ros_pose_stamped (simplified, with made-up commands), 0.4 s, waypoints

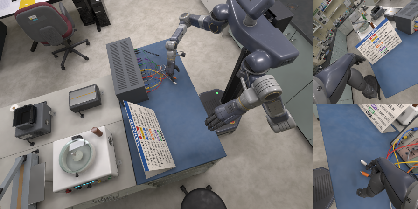R 410 -124 882, -31 6 -95, 71 68 -19, 48, tips 15 4 124, 15 89 125, 6 43 74, -10 40 66, -21 39 60. L 377 432 1260, 0 0 -100, -100 0 0, 96, tips 15 12 123, 21 -106 124, 4 -106 125, -13 -107 122, -28 -104 102. Base. Camera 635 669 1994, -1 -47 -88, -96 26 -12
right_pose: {position: {x: 0.4103, y: -0.1240, z: 0.8822}, orientation: {x: -0.401, y: -0.902, z: 0.035, w: 0.157}}
right_gripper: {position: 0.0476}
right_thumb: {thumb_x: 0.0152, thumb_y: 0.0035, thumb_z: 0.1244}
right_index: {index_x: 0.0152, index_y: 0.0891, index_z: 0.1253}
right_middle: {middle_x: 0.0064, middle_y: 0.0432, middle_z: 0.0738}
right_ring: {ring_x: -0.0098, ring_y: 0.0400, ring_z: 0.0658}
right_little: {little_x: -0.0214, little_y: 0.0389, little_z: 0.0596}
left_pose: {position: {x: 0.3765, y: 0.4321, z: 1.2603}, orientation: {x: 0.707, y: -0.707, z: 0.000, w: 0.001}}
left_gripper: {position: 0.0960}
left_thumb: {thumb_x: 0.0150, thumb_y: 0.0120, thumb_z: 0.1231}
left_index: {index_x: 0.0211, index_y: -0.1057, index_z: 0.1242}
left_middle: {middle_x: 0.0040, middle_y: -0.1062, middle_z: 0.1253}
left_ring: {ring_x: -0.0125, ring_y: -0.1069, ring_z: 0.1215}
left_little: {little_x: -0.0281, little_y: -0.1044, little_z: 0.1022}
base: {forward: 0.0000, left: 0.0000, turn_left: 0.000}

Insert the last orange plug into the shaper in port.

right_pose: {position: {x: 0.4273, y: -0.1162, z: 0.8954}, orientation: {x: -0.401, y: -0.902, z: 0.030, w: 0.156}}
right_gripper: {position: 0.0323}
right_thumb: {thumb_x: 0.0162, thumb_y: 0.0149, thumb_z: 0.1093}
right_index: {index_x: 0.0161, index_y: 0.0782, index_z: 0.1073}
right_middle: {middle_x: 0.0064, middle_y: 0.0433, middle_z: 0.0739}
right_ring: {ring_x: -0.0099, ring_y: 0.0400, ring_z: 0.0659}
right_little: {little_x: -0.0208, little_y: 0.0390, little_z: 0.0590}
left_pose: {position: {x: 0.3770, y: 0.4322, z: 1.2603}, orientation: {x: 0.707, y: -0.707, z: -0.001, w: 0.001}}
base: {forward: -0.0001, left: 0.0000, turn_left: 0.000}
